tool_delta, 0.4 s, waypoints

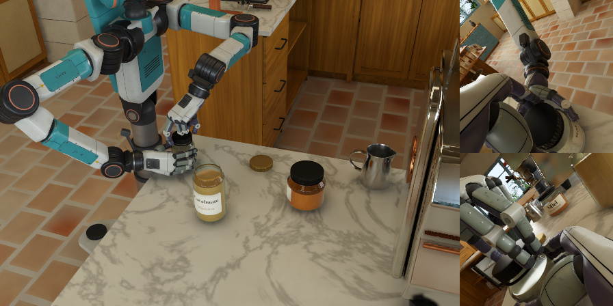R -171 855 1240, 62 16 77, 78 0 -62, 63, tips 15 7 123, 21 87 123, 4 85 123, -13 86 120, -28 93 103. L -173 807 1240, 0 100 0, 80 0 60, 73, tips 15 -3 122, 24 -91 122, 7 -91 123, -8 -28 70, -18 -31 62. Camera 909, -2 58 82, 100 4 0

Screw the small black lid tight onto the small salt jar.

R500500500500500500485t501540489i500475499m500486498r500496500l501499500 L502500500500500426499t500499500i500500501m500500500r499498507l500498506
